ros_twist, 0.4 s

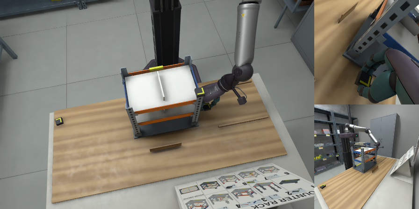R 592 50 65, 0 0 -100, 0 -100 0, 26, tips 15 26 124, 24 67 125, 7 68 125, -10 42 57, -22 41 52. Base. Camera 1032 -212 992, -47 4 -88, 19 98 -5

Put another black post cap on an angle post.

twist: {linear: {x: -0.062, y: 0.044, z: 0.167}, angular: {x: 0.00, y: 0.00, z: 0.00}}
gripper: {position: 0.012}
thumb: {thumb_x: 0.000, thumb_y: 0.000, thumb_z: 0.000}
index: {index_x: 0.000, index_y: 0.000, index_z: 0.000}
middle: {middle_x: -0.002, middle_y: -0.002, middle_z: 0.000}
ring: {ring_x: 0.000, ring_y: 0.000, ring_z: 0.000}
little: {little_x: -0.001, little_y: 0.003, little_z: -0.003}
cmd_vel: {linear: {x: 0.000, y: 0.000}, angular: {z: 0.000}}
